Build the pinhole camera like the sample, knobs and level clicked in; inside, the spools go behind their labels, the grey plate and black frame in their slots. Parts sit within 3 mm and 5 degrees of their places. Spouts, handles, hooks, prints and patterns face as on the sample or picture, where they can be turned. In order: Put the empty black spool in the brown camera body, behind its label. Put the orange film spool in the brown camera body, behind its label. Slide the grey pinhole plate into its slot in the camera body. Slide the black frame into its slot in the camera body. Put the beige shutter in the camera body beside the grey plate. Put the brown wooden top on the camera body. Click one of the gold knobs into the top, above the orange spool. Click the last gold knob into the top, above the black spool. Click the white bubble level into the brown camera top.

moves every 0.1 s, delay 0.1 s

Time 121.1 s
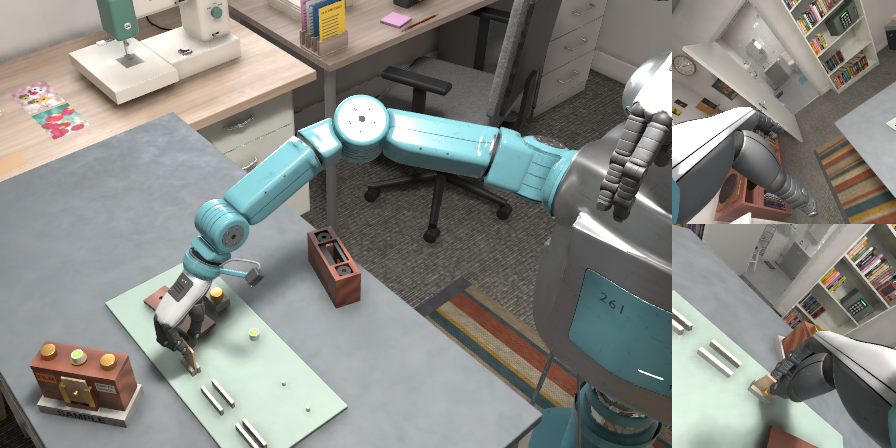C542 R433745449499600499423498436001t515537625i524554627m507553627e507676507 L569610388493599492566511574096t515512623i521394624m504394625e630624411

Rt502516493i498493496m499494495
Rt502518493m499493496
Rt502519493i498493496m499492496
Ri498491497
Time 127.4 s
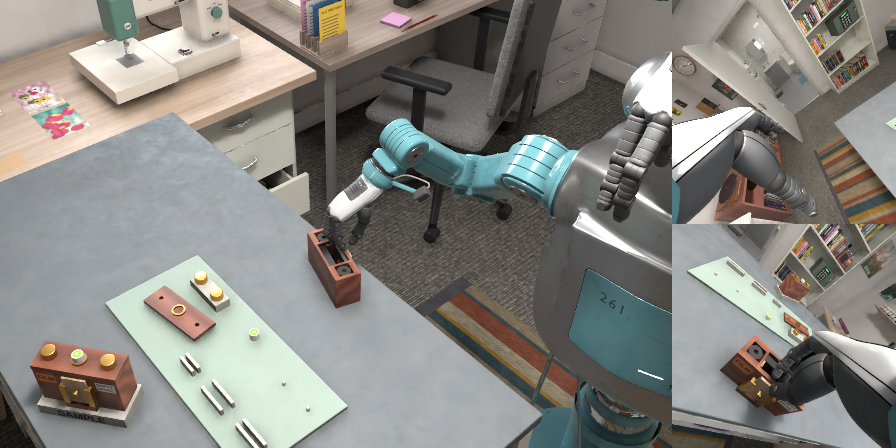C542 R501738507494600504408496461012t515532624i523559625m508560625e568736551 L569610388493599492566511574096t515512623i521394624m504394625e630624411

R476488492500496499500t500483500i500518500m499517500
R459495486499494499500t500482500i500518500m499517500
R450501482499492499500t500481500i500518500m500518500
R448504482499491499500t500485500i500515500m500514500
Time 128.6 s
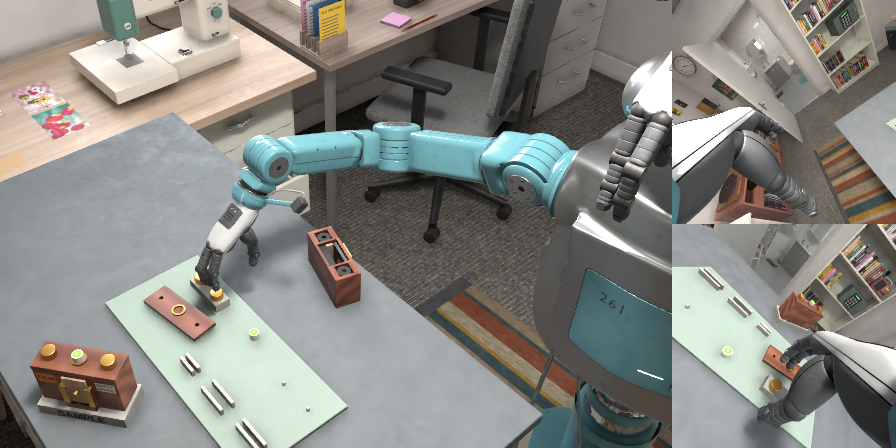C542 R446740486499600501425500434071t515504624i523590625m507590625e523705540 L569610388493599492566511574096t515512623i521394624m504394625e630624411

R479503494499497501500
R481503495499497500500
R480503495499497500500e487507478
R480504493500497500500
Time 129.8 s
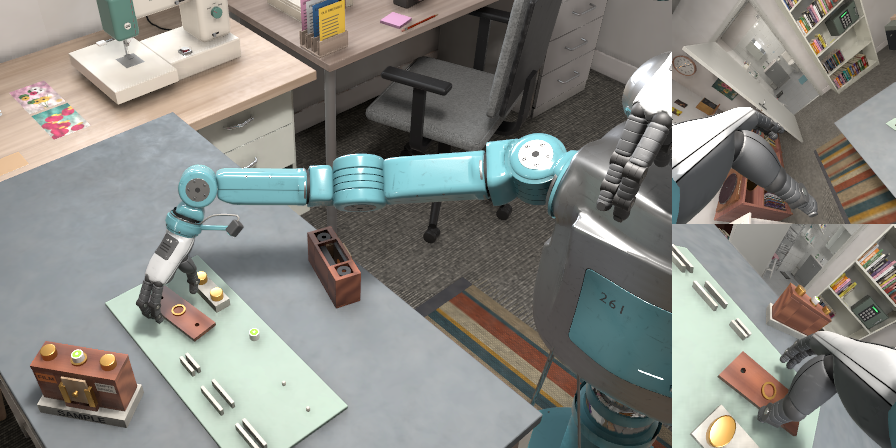C542 R423750478501600499435500424071t515504624i523590625m507590625e507702503 L569610388493599492566511574096t515512623i521394624m504394625e630624411

hold
R500500500500500500500
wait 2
R500506500t500503500i500496500m500497500
R500512501t500505500i500494500m500495500
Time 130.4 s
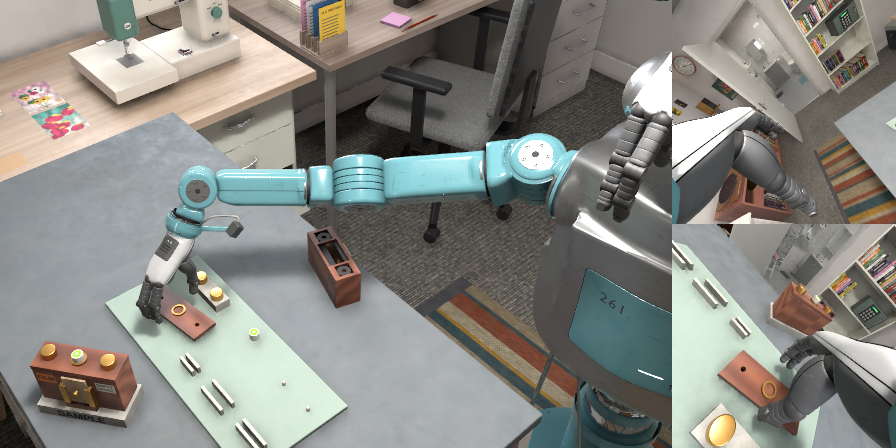C542 R423750478500600500435500424071t515504624i523590625m507590625e507703503 L569610388493599492566511574096t515512623i521394624m504394625e630624411

R500516501t500505500
R500515501t500505500i500494500m500495500
R500509501t500504500i500495500m500495500
Rt500504500i500495500m500495500
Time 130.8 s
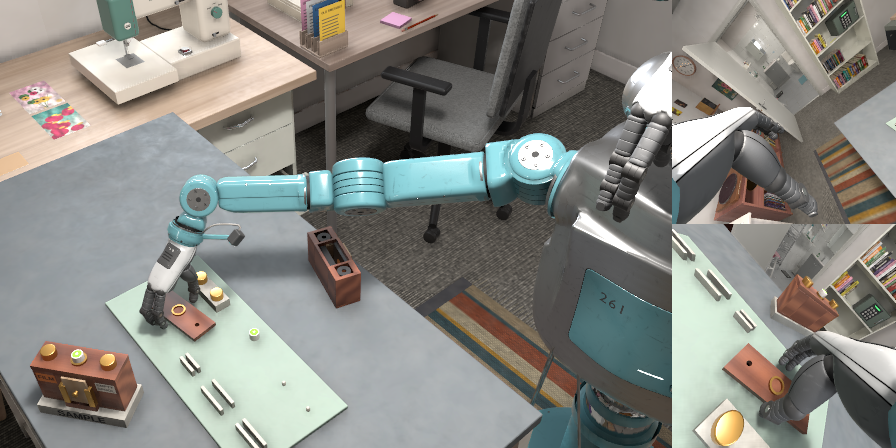C542 R423756478500600500435500424059t515509624i523583625m507584625e507703501 L569610388493599492566511574096t515512623i521394624m504394625e630624411

Rt500504500i500495500m500495500
Rt500504500i500495500m500495500
Rt500504500i501495500m500495500
Rt500499500i500499500m500495500
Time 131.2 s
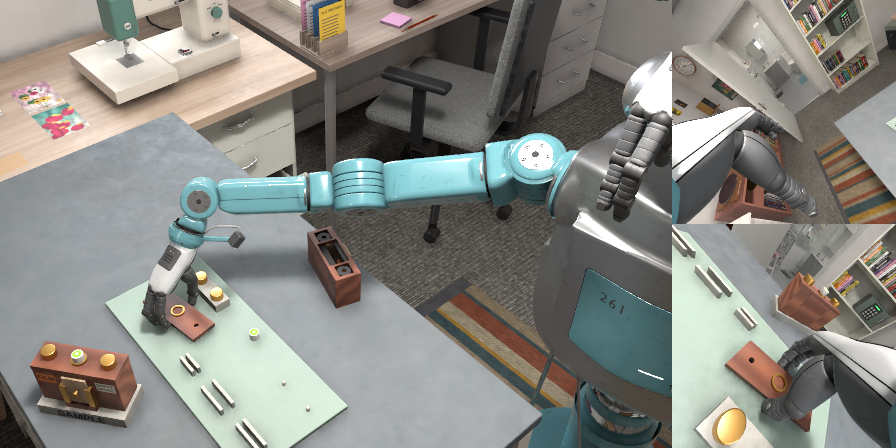C542 R423756478500600500435500424050t515513624i523578625m507578626e507703501 L569610388493599492566511574096t515512623i521394624m504394625e630624411

Rt500501500m500499500
Rt501512499i499496500m500495499
Rt501524496i499490498m499491497
Rt502531493i499486497m499487495
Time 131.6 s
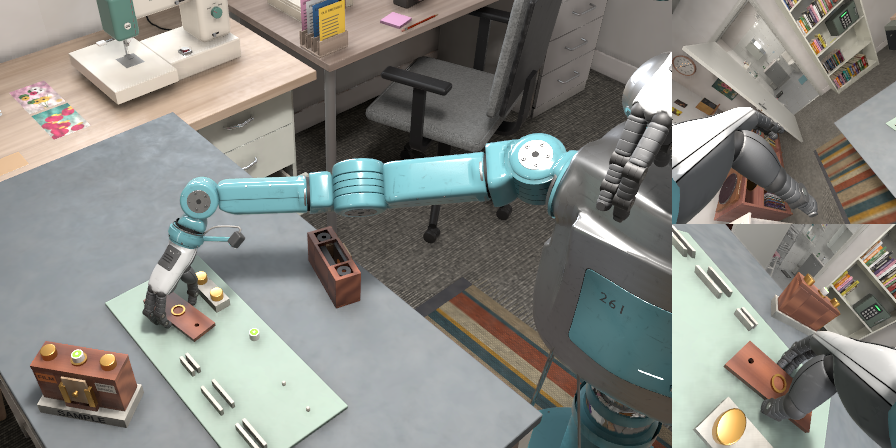C542 R423756478500600500435500424048t515514625i523577625m507576626e507703501 L569610388493599492566511574096t515512623i521394624m504394625e630624411

Rt502528493i499486497
Rt502530493i499484497m500485496
hold
hold
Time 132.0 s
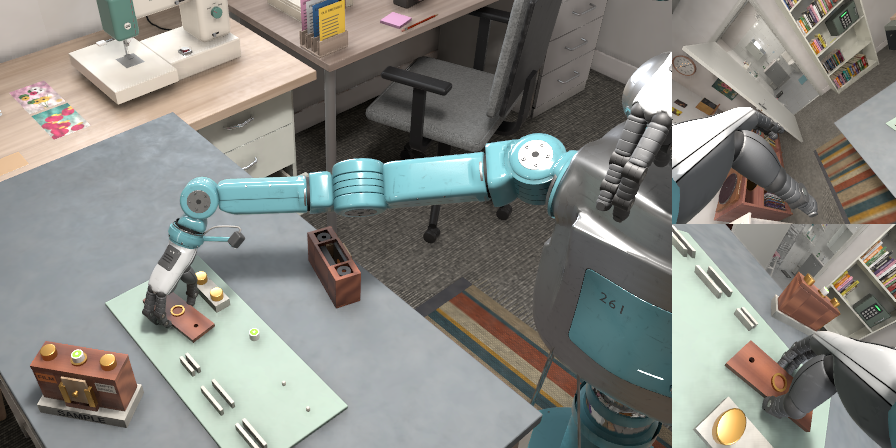C542 R423756478500600500435500424046t515515624i523576625m506576625e507703501 L569610388493599492566511574096t515512623i521394624m504394625e630624411

hold
R500491499
R500483500500501500500
R506479504500503500500
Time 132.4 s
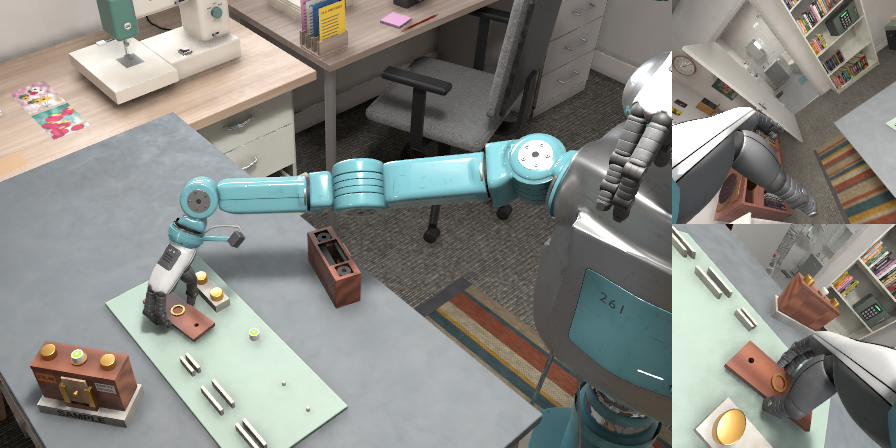C542 R423754478500600500435500424045t515515624i524576625m507576625e507703503 L569610388493599492566511574096t515512623i521394624m504394625e630624411

R514479506500504500500
R519479506500504500500
R520481506500504500500
R521487507500504500500e514496539
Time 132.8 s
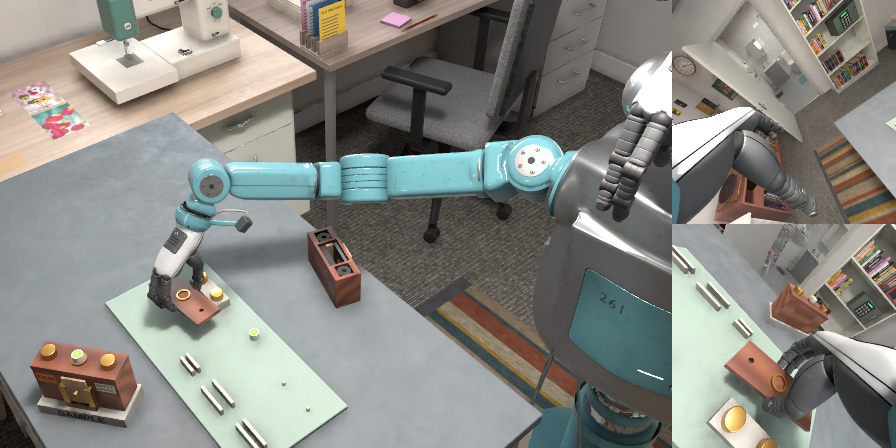C542 R428745481500600500430500428045t515515624i524576625m507576625e512708519 L569610388493599492566511574096t515512623i521394624m504394625e630624411

R523493508499504500500
R524495508499504499500
R525495507499504499500e516489531
R525495507500504499500e516496526
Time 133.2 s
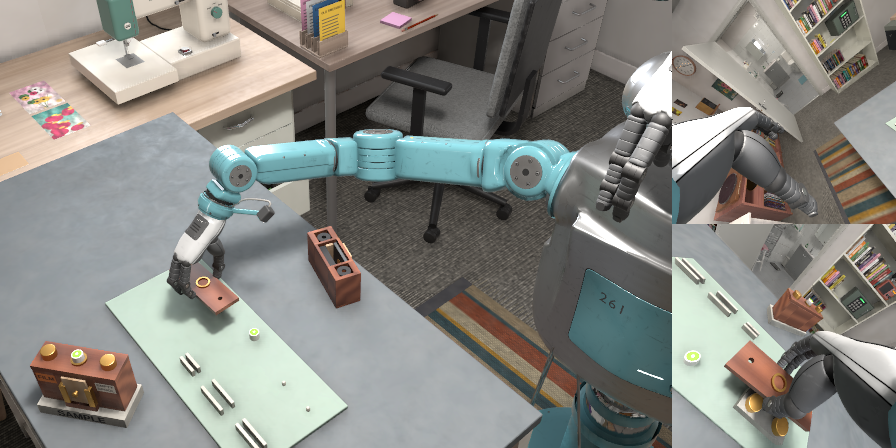C542 R438742484500600500426500433045t515515624i524576625m507576625e519704534 L569610388493599492566511574096t515512623i521394624m504394625e630624411

R525497507500504499500e517507520
R524498509500504499500e517517515
R524497510500504500500
R531495512500505500500
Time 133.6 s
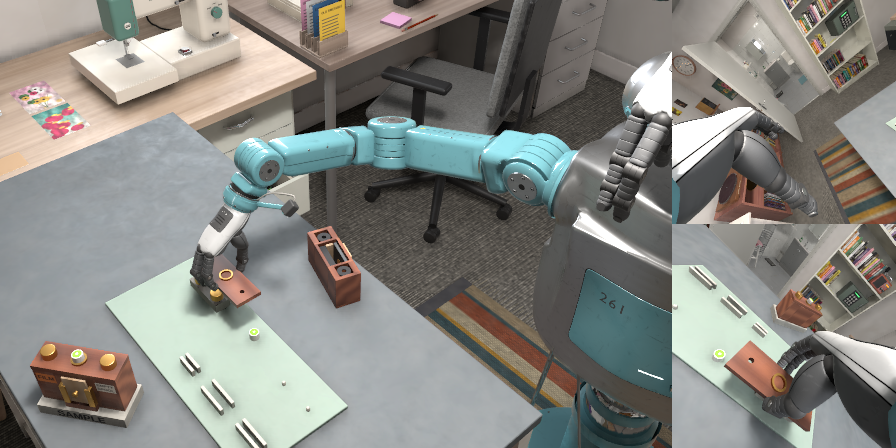C542 R448740487500600500422500437045t515515624i524576625m507576625e526710541 L569610388493599492566511574096t515512623i521394624m504394625e630624411

R543493515500507499500
R550492518500509499500
R553492519501510500500
R553493519501510500500
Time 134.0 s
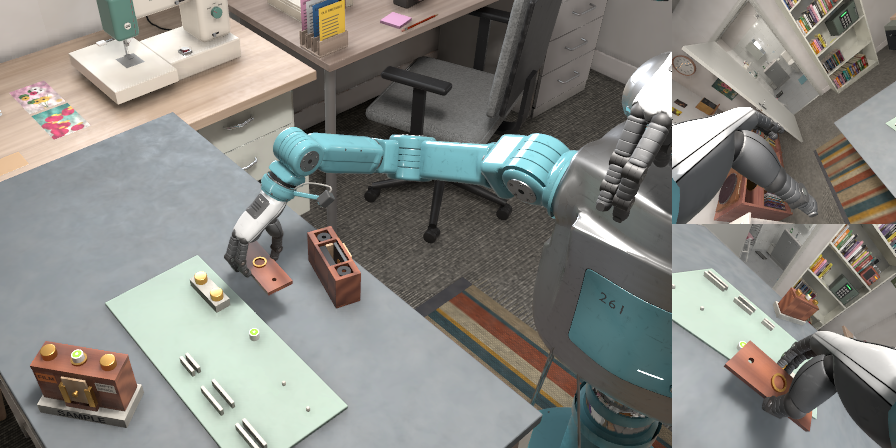C542 R466737494500600499416499446045t515515624i524576625m507576625e540724546 L569610388493599492566511574096t515512623i521394624m504394625e630624411

R553494518500509499500
R550498517500508498500
R544502514500507498500
R531506510500504499500
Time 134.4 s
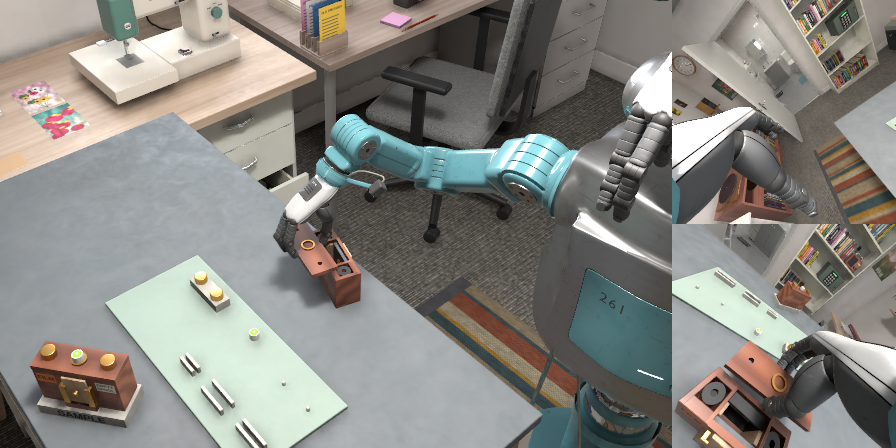C542 R488736502499600500409499458045t515515624i524576625m507576625e555733549 L569610388493599492566511574096t515512623i521394624m504394625e630624411

R516507505
R506506501500500499500
hold
R500501499
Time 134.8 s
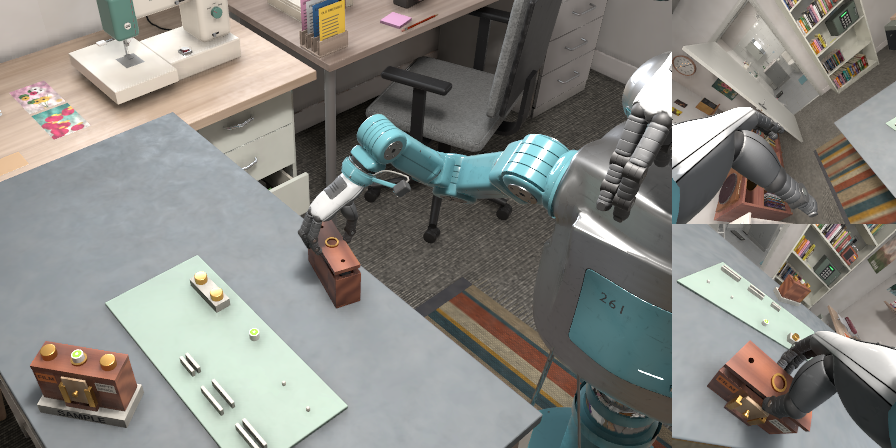C542 R494738504500600499408499461045t515515624i524576625m507576625e560736549 L569610388493599492566511574096t515512623i521394624m504394625e630624411

hold
hold
R500500500
R501501500500501499500
R501504501
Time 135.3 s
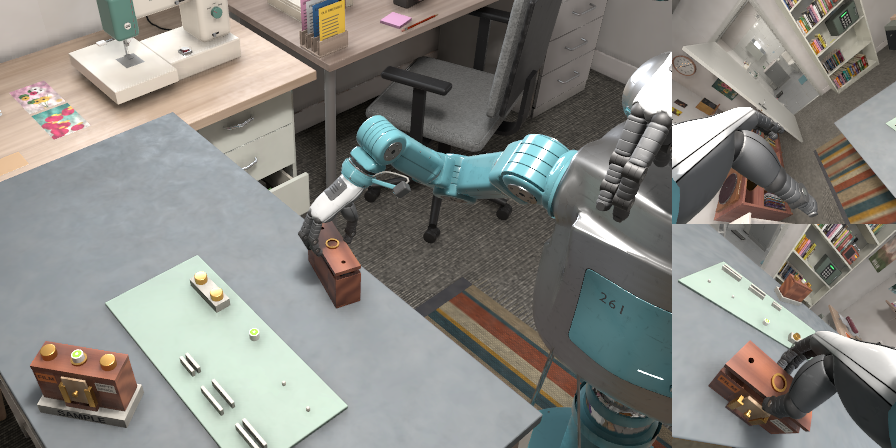C542 R494738504500600499408500461045t515515624i524576625m507576625e559736549 L569610388493599492566511574096t515512623i521394624m504394625e630624411

R500508500
R500510500
R501510500
R501511500
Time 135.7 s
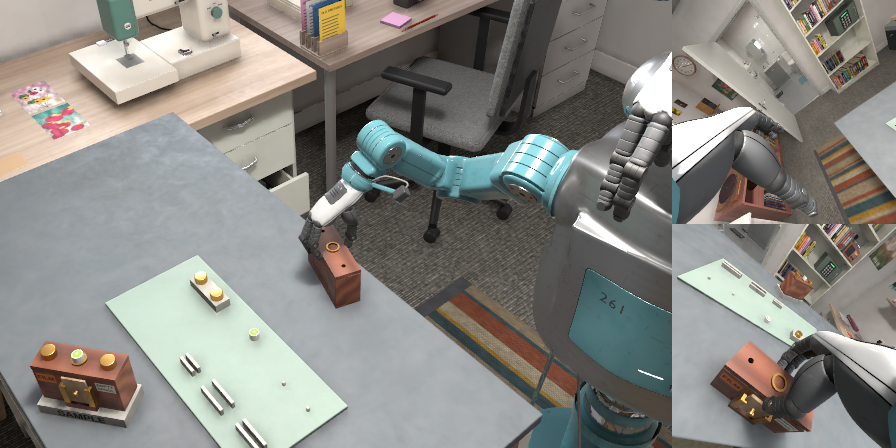C542 R494741504500600499408500461045t515515624i524575625m507576625e561737548 L569610388492599492566511574096t515512623i521394624m504394625e630624411

R500513500
hold
hold
hold
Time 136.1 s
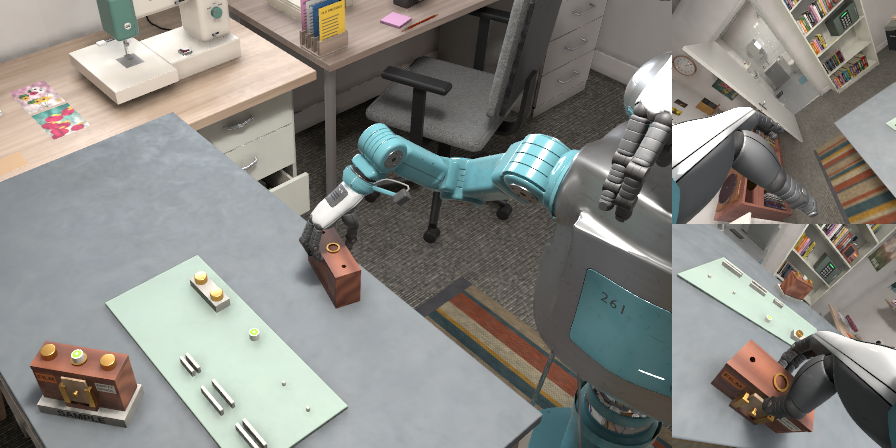C542 R494742504500600499408499461045t515515624i524575625m507575625e562737548 L570610388492599492566511574096t515512623i521394624m504394625e630624411

R500503501t501516498i499493499m500493499
R500497501t500501500i500500501m500499500
R500496500t500499500i500501500m500501500
R500495500500500500500t500499500i500501500m500501500
R501490500t500499500i500502500m500502500
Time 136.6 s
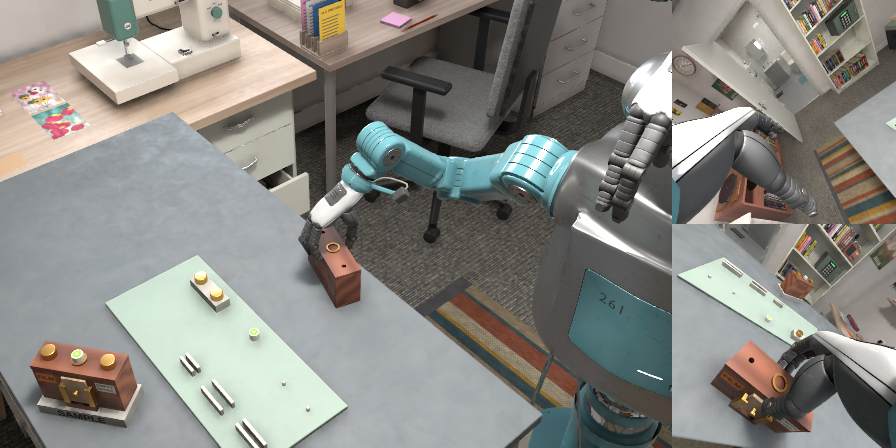C542 R494741504501600499408500461049t515512625i524577625m507577625e561737548 L569610388493599492566511574096t515512623i521394624m504394625e630624411

R498484500500499500500t500498500i500503500m500502500
R486478499500496500500t500496500i500506500m500506500
R472477498500492500500t500497500
R459487496500490500500t500499500
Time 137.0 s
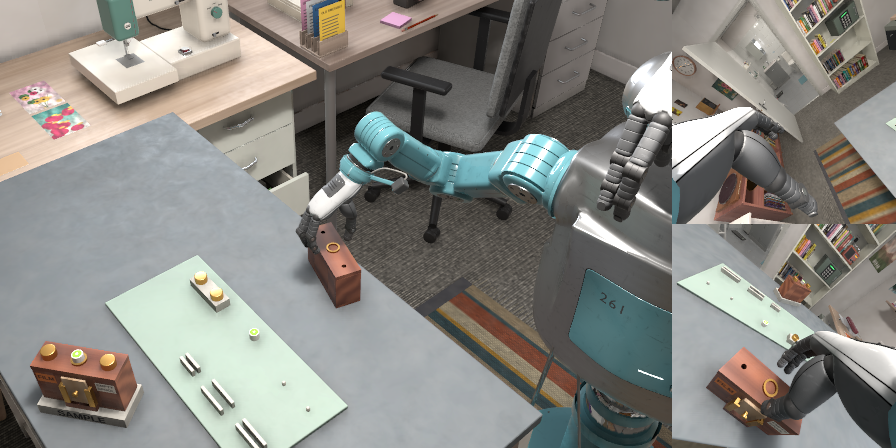C542 R492735504500600499409500459054t515511625i524580625m507579625e556733549 L569610388493599492566511574096t515512623i521394624m504394625e630624411

R452500495500490500500
R449509495500491501500i500501500
R449512495500490501500
R449513495500490501500
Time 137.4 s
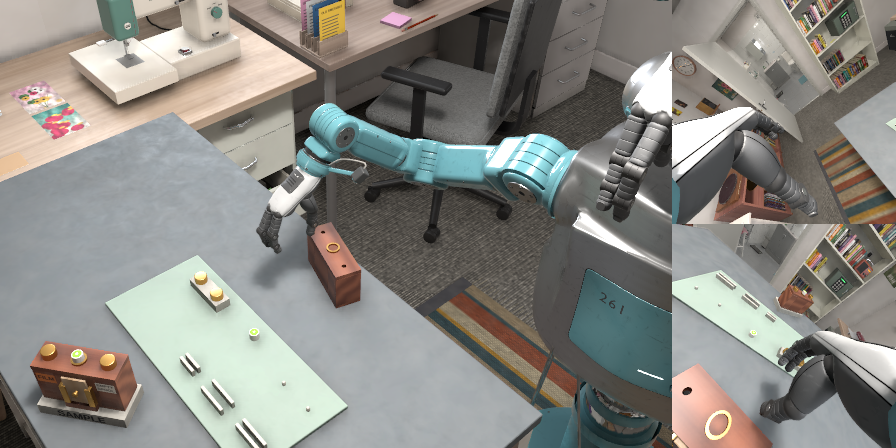C542 R471734501501600500417501445059t515510625i524583625m507583625e539722547 L569610388493599492566511574096t515512623i521394624m504394625e630624411

R448514495500490501500e471471493
R448514495500490501500
R451513495500490501500
R464510497500493501500
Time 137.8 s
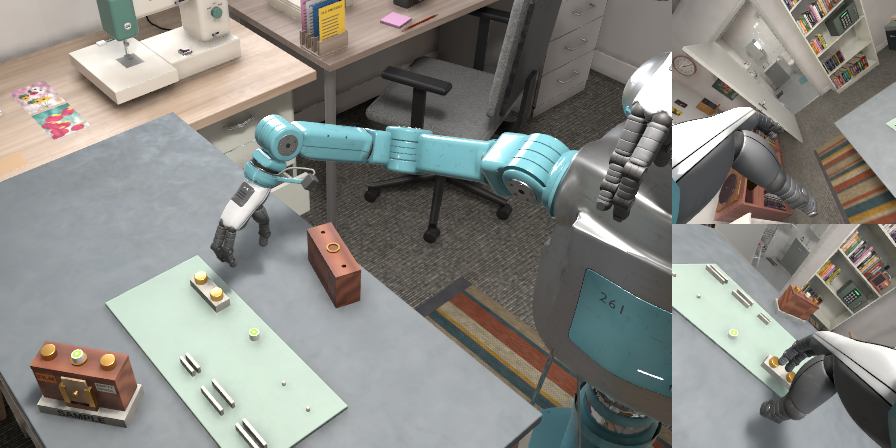C542 R449739499502600500426501433059t515510625i524583625m507583625e526708542 L569610388492599492566511574096t515512623i521394624m504394625e630624411

R478506499500496502500e487475494
R486505499500497501500
R487505497500497501500
R486505498
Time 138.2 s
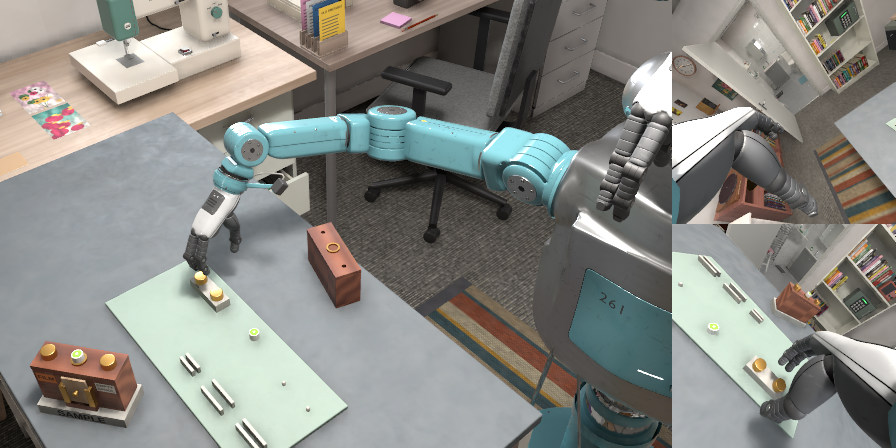C542 R440742498501600500431501428059t515510625i524583625m507583625e521698540 L569610388493599492566511574096t515512623i521394624m504394625e630624411

R485505502500499501500
R485504502500498500500e489513481
R486507498500497500500e487518476
R487507496
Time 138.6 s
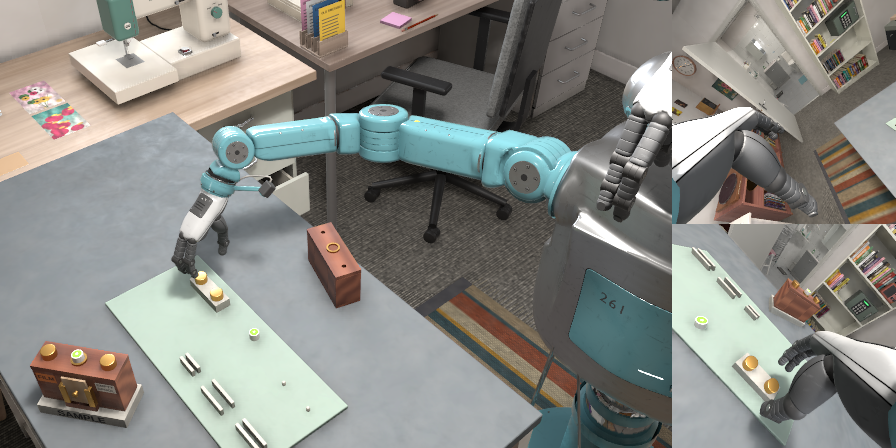C542 R434744498500600500433500426059t515510625i524583625m507583625e516701532 L569610388493599492566511574096t515512623i521394624m504394625e630624411

R492505497500499500500
hold
hold
hold
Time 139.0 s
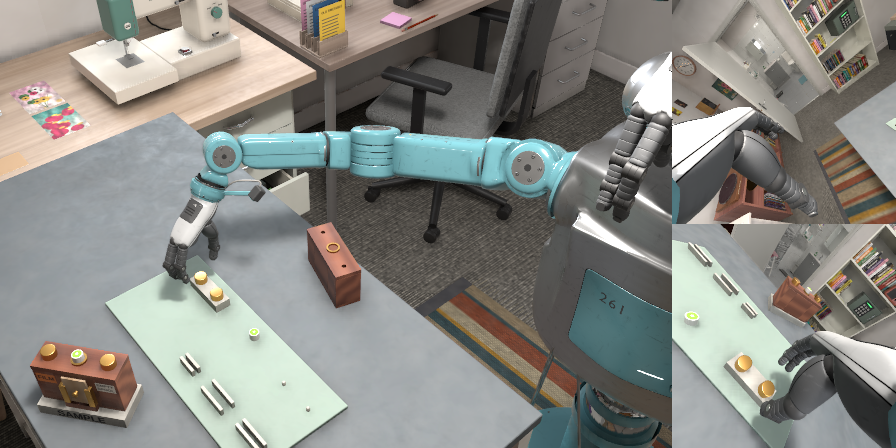C542 R431745497500600500434500425059t515510625i524583625m507583625e515703528 L569610388493599492566511574096t515512623i521394624m504394625e630624411

R500501500i500499500m499499500
R500507500t500505500i500495500m499495500
R500512501
R500515501i500495500m500495500
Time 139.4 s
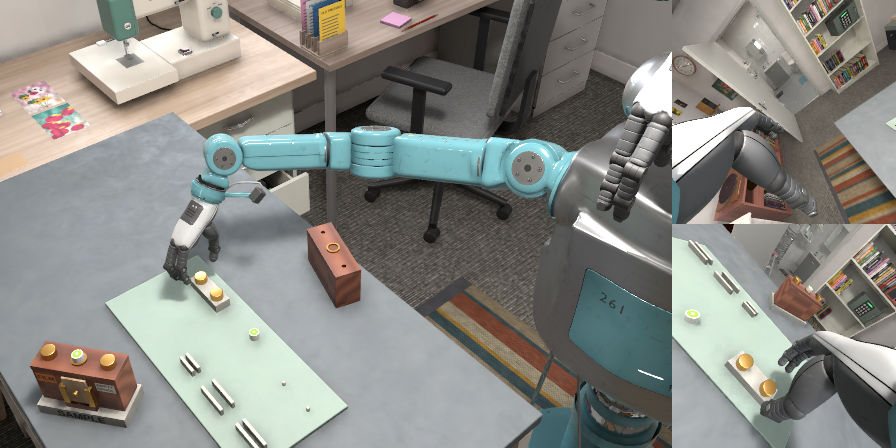C542 R431748498501600500434500425052t515513625i524580625m506580625e515704528 L569610388493599492566511574096t515512623i521394624m504394625e630624411

R500514501t500504500i500495500m500495500
R500509500t500504500i500495500m500495500
Rt500504500i500495500m500495500
Rt500504500i500495500m500495500
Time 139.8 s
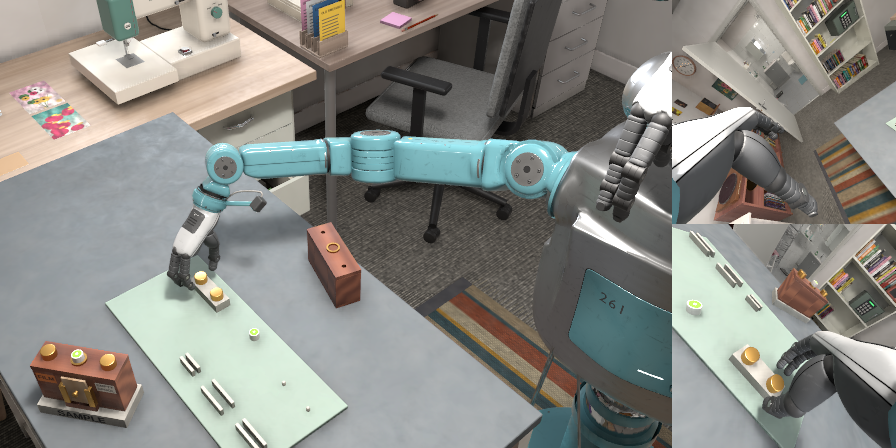C542 R431752498500600500434500425042t515517625i524574625m506574625e515705528 L569610388493599492566511574096t515512623i521394624m504394625e630624411

Rt500504500i500495500m500495500
Rt500505500i500495500m500495500
Rt500505500i500495500m500495500
Rt500505500i500495500m500495500
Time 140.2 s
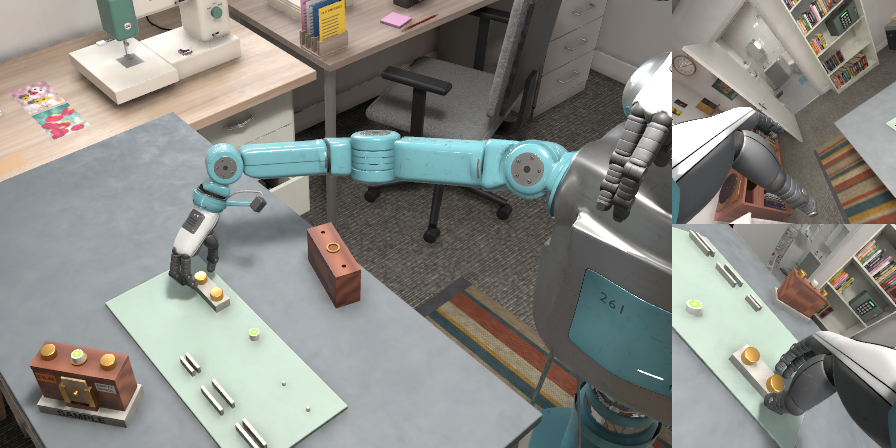C542 R431752498500600500434500425031t515522625i524568625m506568625e515705528 L569610388493599492566511574096t515512623i521394624m504394625e630624411

Rt500505500i500495500m500495500
Rt500505500i500495500m500495500
Rt500506500i500495500m500495500
Rt500506500i500495500m500495500
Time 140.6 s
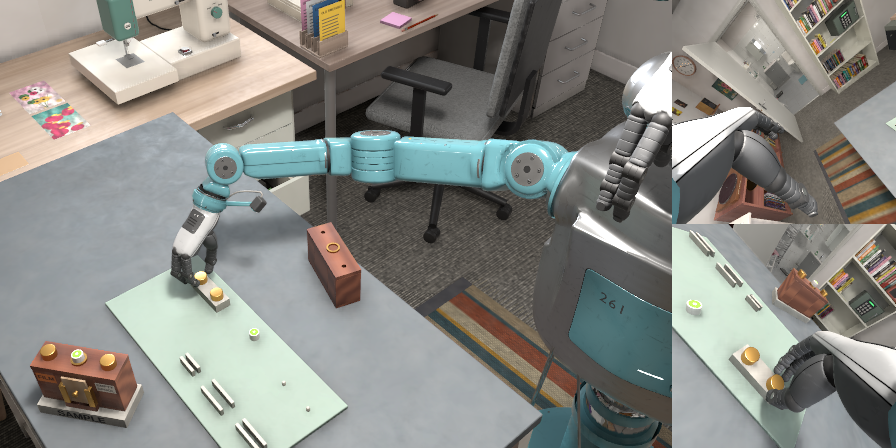C542 R431752498500600500434500425020t515527625i524563626m506562625e515705528 L569610388493599492566511574096t515512623i521394624m504394625e630624411

Rt500501500m500498500
Rt501511497i499495498m500496498
R500501500t502522492i498491496m500491495
Rt503530488i498487494m499488493
